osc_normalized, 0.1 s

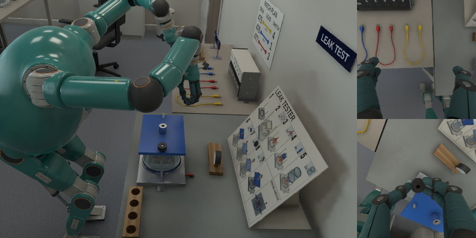R 522 -88 202, 1 0 -100, 59 -81 1, 20, tips 0 -18 145, 12 20 146, -12 19 146. L 502 221 220, 39 -4 -92, -8 -100 1, 126, tips 0 84 140, 12 -83 142, -12 -82 141. Base. Camera 437 -1021 775, 5 81 -58, 100 -2 6

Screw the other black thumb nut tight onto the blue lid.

[-0.047, -0.016, 0.030, 0.003, 0.005, 0.321, 0.92, 0.000, 0.000, 0.000, 0.000, 0.000, 0.000, 0.000, 0.000, 0.000, 0.000, 0.000, 0.000, 0.000, 0.000, 0.000, -1.00, 0.000, 0.000, 0.000, 0.000, 0.000, 0.000, 0.000, 0.000, 0.000, 0.000, 0.000, 0.000]
